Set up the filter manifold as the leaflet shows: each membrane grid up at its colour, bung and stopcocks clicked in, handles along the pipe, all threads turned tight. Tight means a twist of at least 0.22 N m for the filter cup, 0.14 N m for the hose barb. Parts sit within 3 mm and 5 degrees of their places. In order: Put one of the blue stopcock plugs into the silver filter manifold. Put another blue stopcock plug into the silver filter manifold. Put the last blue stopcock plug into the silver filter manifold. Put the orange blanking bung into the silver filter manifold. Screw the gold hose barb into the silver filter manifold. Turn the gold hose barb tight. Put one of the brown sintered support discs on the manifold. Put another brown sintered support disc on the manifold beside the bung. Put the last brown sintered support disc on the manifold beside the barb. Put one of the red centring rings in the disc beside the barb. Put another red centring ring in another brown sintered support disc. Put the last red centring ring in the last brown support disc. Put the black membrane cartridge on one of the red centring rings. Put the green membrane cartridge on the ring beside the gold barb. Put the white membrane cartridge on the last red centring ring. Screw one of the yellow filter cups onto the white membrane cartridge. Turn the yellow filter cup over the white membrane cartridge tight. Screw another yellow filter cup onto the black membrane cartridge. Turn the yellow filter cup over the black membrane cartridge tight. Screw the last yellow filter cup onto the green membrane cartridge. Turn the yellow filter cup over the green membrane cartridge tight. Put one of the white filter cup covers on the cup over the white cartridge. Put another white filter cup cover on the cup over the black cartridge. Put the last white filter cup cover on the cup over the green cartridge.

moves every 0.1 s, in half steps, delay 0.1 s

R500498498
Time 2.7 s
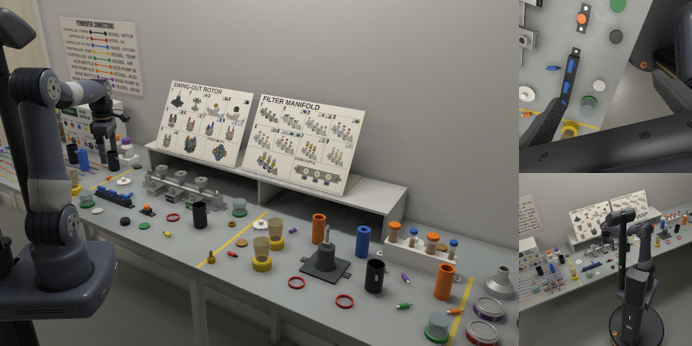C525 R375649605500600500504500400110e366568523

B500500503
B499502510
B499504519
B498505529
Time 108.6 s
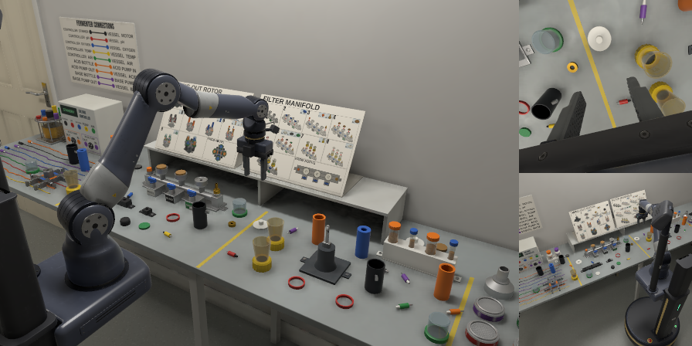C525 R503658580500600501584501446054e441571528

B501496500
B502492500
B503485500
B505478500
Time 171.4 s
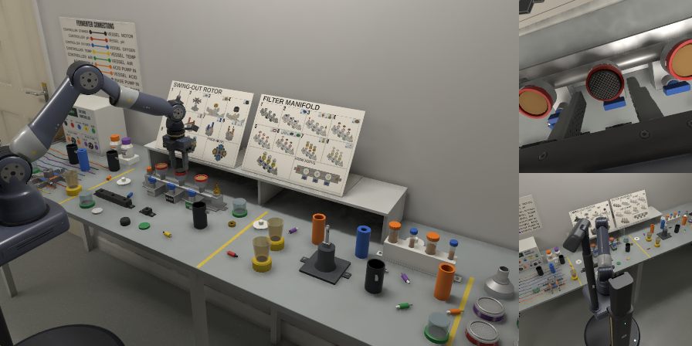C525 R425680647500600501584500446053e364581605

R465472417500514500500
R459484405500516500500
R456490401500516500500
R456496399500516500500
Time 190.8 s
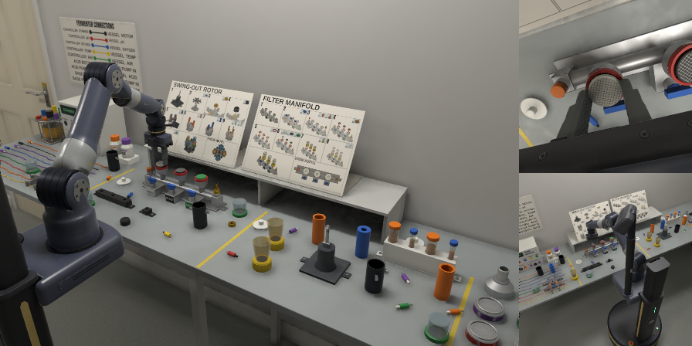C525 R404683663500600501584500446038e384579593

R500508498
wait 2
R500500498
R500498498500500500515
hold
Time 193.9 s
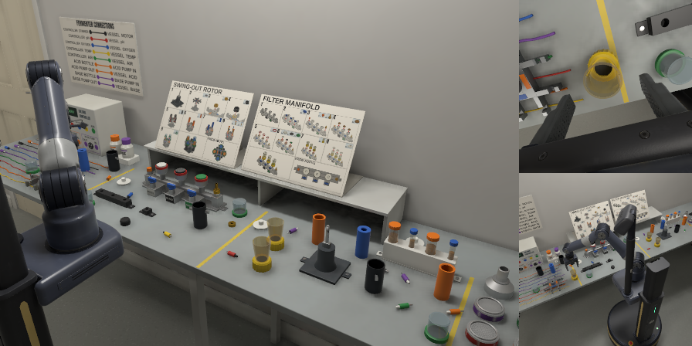C525 R312680655500600500584500446082e341576588

R498502498
hold
hold
R502508498
R502520498
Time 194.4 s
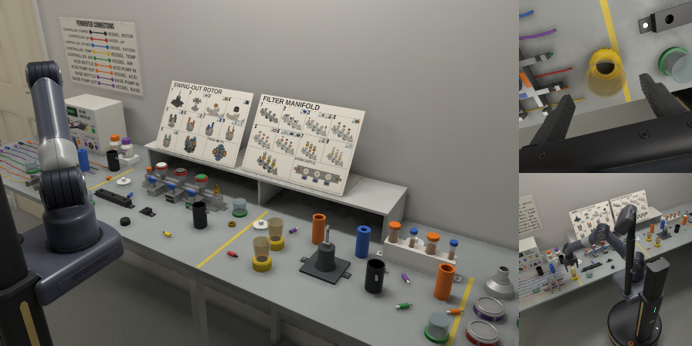C525 R312681655499600500584501446082e341577588

R502534500
R502546500
R502552498
R503550497
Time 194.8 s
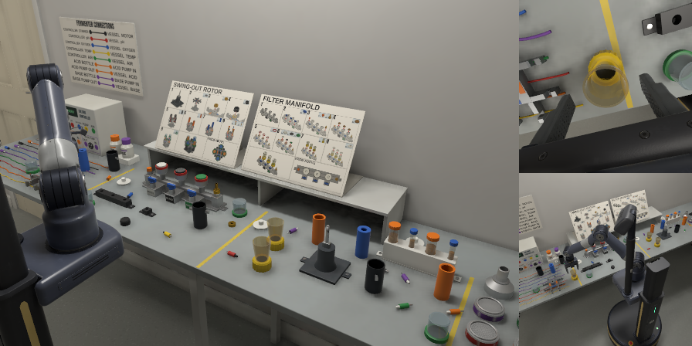C525 R312688655499600500584501446082e339580591

R502550498
R500550500
R500548498
R500542498
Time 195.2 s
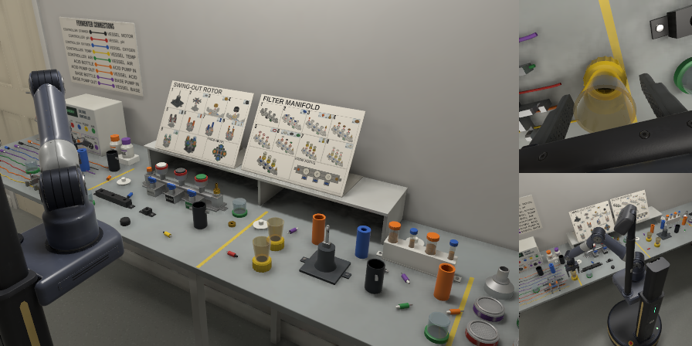C525 R312700655500600500584501446082e338586596

R500532498
R500520498
R500508498
hold
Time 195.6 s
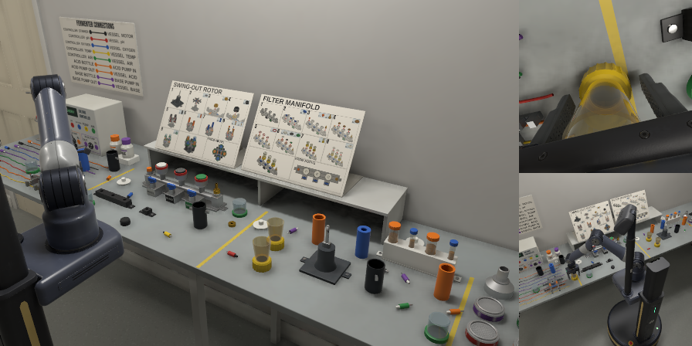C525 R312708655499600500584501446082e336590598

hold
R502498498500500500468
hold
hold
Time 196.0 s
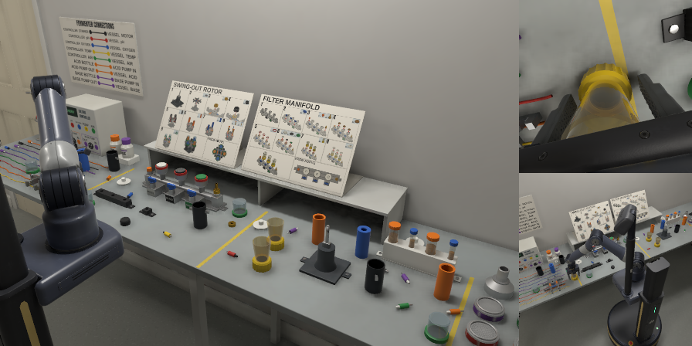C525 R312708655499600500584501446074e336590599

hold
hold
hold
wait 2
R500486498500500500490
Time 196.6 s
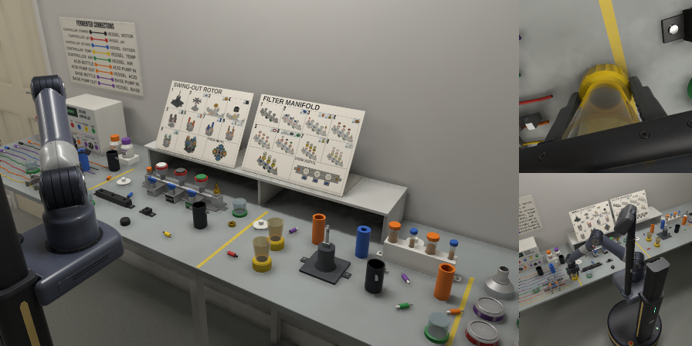C525 R312708655500600500584501446058e336590599

R502470498
R504446499500496500500
R510424500500488500500
R524408501500476500500
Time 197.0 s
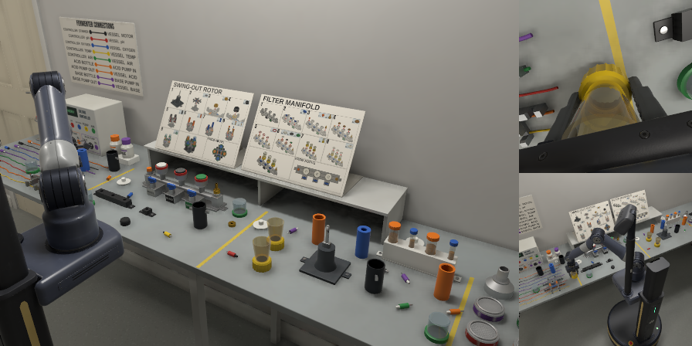C525 R312699655500600500586501448058e337587596

R538406502500464500500
R553414503500448500500
R565432504500436500500
R569448505500432500500
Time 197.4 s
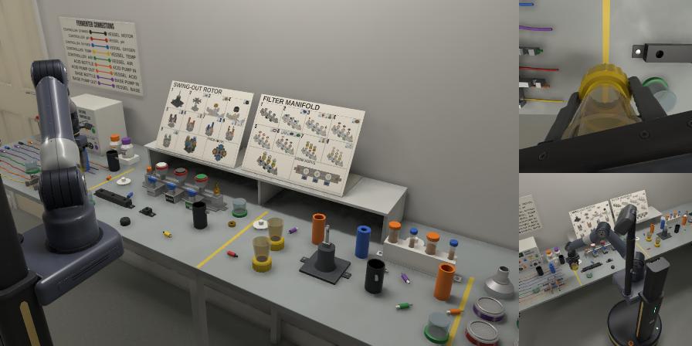C525 R322680656499600501598501479058e345576589

R571462505500430500500
R571474505500428498500
R571482505500428498500
R571490505500430500500
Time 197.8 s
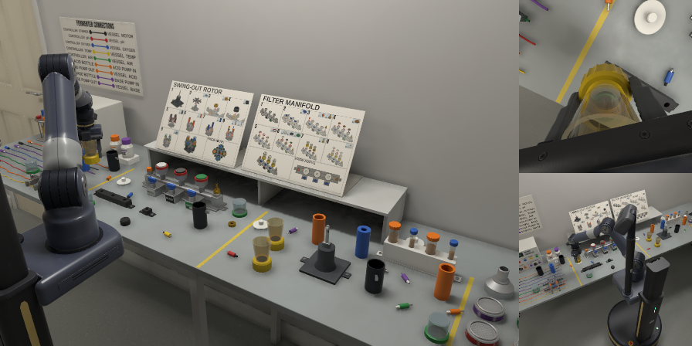C525 R337673657499600501594501533058e353571586

R571494505500430500500
R571496505500428498500
R571496505500428498500
R571498505500428500500
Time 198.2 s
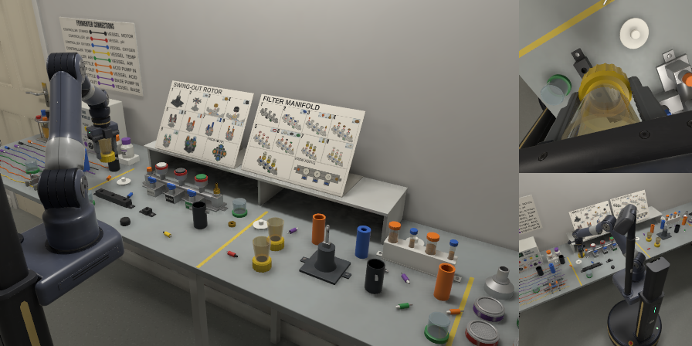C525 R353672659499600500564500577058e360570586

R571498505500428500500
R571498505500430500500
R571498505500430500500
R571500505500428498500
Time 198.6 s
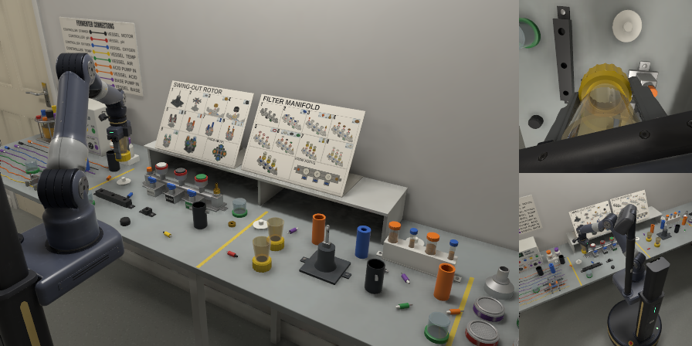C525 R369672660499600500515500599058e367571587

R571500505502428498500
R571500505502428500500
R573500503500428500500
R571500503500428500500
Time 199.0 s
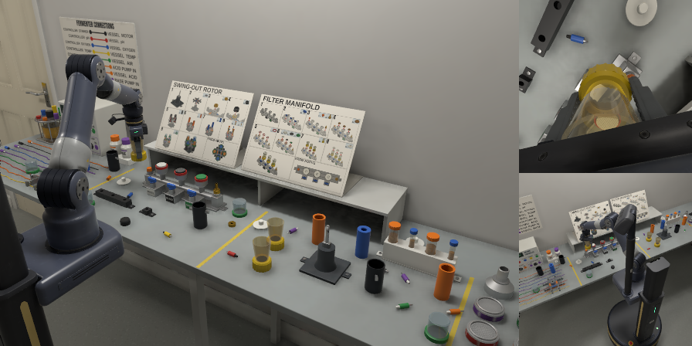C525 R385672662499600500460499592058e373572588

R569502505500430500500
R563504503500436500500
R556506504500442500500
R540508503502458498500
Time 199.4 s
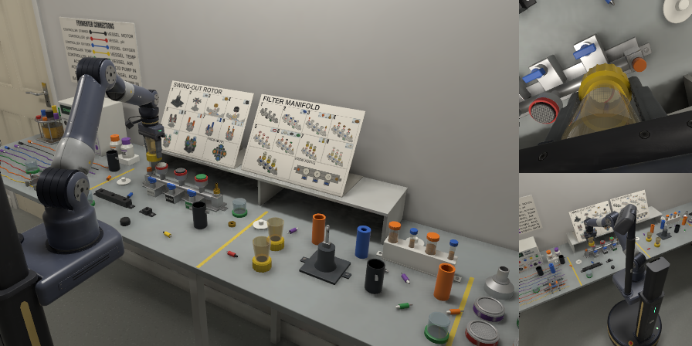C525 R399673663499600500420500561058e380575590

R523508499500476498500
R511502498500488500500
hold
hold
